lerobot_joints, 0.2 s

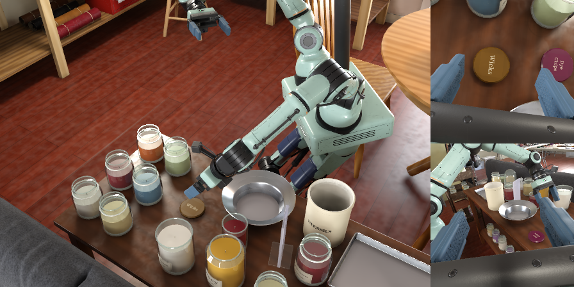R joints 20 15 18 97 57 92 57, 319 -67 350, -21 98 -7, 97 22 7, 94. L joints 47 27 24 79 15 53 91, 444 385 122, 40 -43 -81, -73 -68 0, 94. Torso joints 273. Camera 546 1302 1090, -12 -74 -66, -98 18 -3
{"right_j1.pos": 19.7, "right_j2.pos": 14.7, "right_j3.pos": 18.0, "right_j4.pos": 97.0, "right_j5.pos": 56.8, "right_j6.pos": 92.2, "right_j7.pos": 56.9, "right_grip.pos": 100, "left_j1.pos": 47.1, "left_j2.pos": 27.0, "left_j3.pos": 23.7, "left_j4.pos": 78.8, "left_j5.pos": 14.9, "left_j6.pos": 53.0, "left_j7.pos": 90.6, "left_grip.pos": 100, "t1.pos": 273.0}

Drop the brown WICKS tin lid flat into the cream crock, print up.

{"right_j1.pos": 19.8, "right_j2.pos": 14.8, "right_j3.pos": 18.0, "right_j4.pos": 97.1, "right_j5.pos": 56.8, "right_j6.pos": 92.2, "right_j7.pos": 56.7, "right_grip.pos": 100, "left_j1.pos": 44.0, "left_j2.pos": 35.1, "left_j3.pos": 24.6, "left_j4.pos": 73.3, "left_j5.pos": 9.8, "left_j6.pos": 51.1, "left_j7.pos": 92.1, "left_grip.pos": 100, "t1.pos": 273.4}
